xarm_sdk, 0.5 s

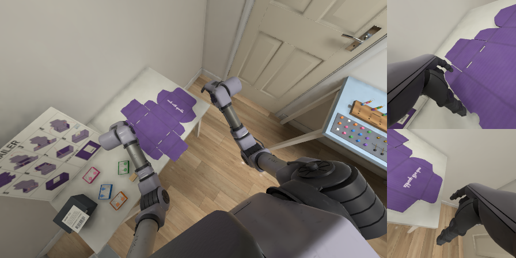R 523 -326 911, -1 -1 -100, 100 7 -1, 67, tips 15 -9 124, 26 101 126, 5 44 74, -11 40 66, -27 37 60. L 597 189 850, -1 0 -100, -100 3 1, 65, tips 15 9 124, 25 -97 125, 5 -43 74, -11 -40 66, -27 -37 60. Base. Camera 205 -27 1583, 27 -16 -95, -52 -86 0
right.set_servo_cartesian([522.5, -326.5, 911.0, -179.6, 0.8, 94.2])
right.set_gripper_position(591)
right.move_thumb(15.1, -9.2, 123.9)
right.move_index(25.5, 101.5, 125.6)
right.move_middle(5.0, 43.7, 74.1)
right.move_ring(-11.3, 40.0, 66.3)
right.move_little(-27.0, 37.4, 59.7)
left.set_servo_cartesian([596.5, 189.1, 850.4, 179.2, 0.1, -91.5])
left.set_gripper_position(572)
left.move_thumb(15.1, 9.2, 123.9)
left.move_index(25.1, -97.4, 125.5)
left.move_middle(5.0, -43.4, 74.5)
left.move_ring(-11.3, -39.8, 66.5)
left.move_little(-27.0, -37.4, 59.7)
base.move(0.0, 0.0, 0.0)

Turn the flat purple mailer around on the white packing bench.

right.set_servo_cartesian([496.4, -280.1, 888.5, -174.7, 3.2, 121.5])
right.set_gripper_position(336)
right.move_thumb(15.2, 11.0, 114.0)
right.move_index(23.6, 81.7, 115.6)
right.move_middle(5.0, 43.4, 74.7)
right.move_ring(-11.2, 40.2, 66.1)
right.move_little(-26.7, 37.5, 59.6)
left.set_servo_cartesian([608.1, 208.9, 847.8, 174.3, 0.7, -99.0])
left.set_gripper_position(313)
left.move_thumb(15.3, -11.0, 114.0)
left.move_index(23.1, -76.8, 110.0)
left.move_middle(5.0, -43.3, 74.6)
left.move_ring(-11.1, -39.2, 67.0)
left.move_little(-26.7, -37.5, 59.6)
base.move(0.1, 0.2, 0.0)
